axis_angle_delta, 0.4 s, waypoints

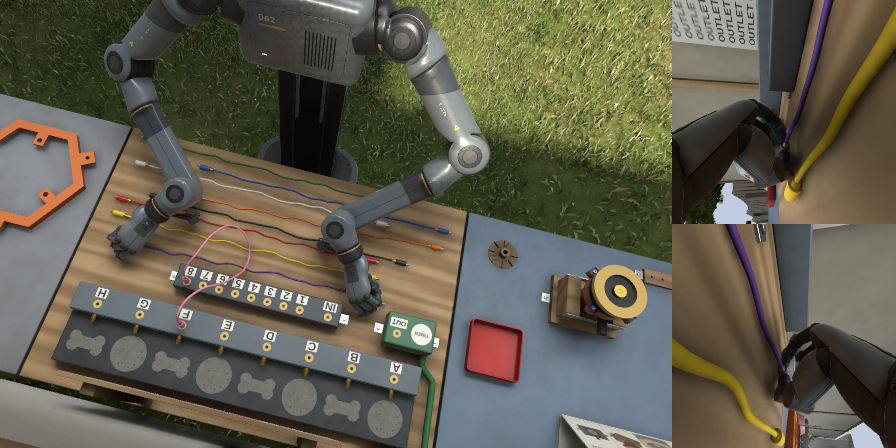R 558 -346 10, 7 -75 -65, 98 -8 20, 2, tips 17 32 107, 25 56 109, 6 45 63, -14 42 56. L 550 316 7, 10 74 -66, -98 -5 -21, 4, tips 17 -31 108, 25 -60 109, 6 -43 75, -13 -40 67. Base. Camera 877 175 1236, -38 0 -92, -22 97 9

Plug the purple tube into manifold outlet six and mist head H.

right position: 0.0 0.0 0.0; gripper: 0.0; thumb: 0.2 0.7 -0.2; index: 0.0 -0.8 -0.5; middle: 0.0 0.0 0.1; ring: 0.0 0.0 0.0
left position: -0.1 0.0 -0.4; rotation: -0.71 0.55 -0.44 0.1; gripper: 0.0; thumb: 0.1 -0.6 -0.4; index: -0.1 1.0 -0.5; middle: 0.0 0.0 -0.3; ring: 0.0 0.0 -0.2
base: 0.0 0.0 0.0
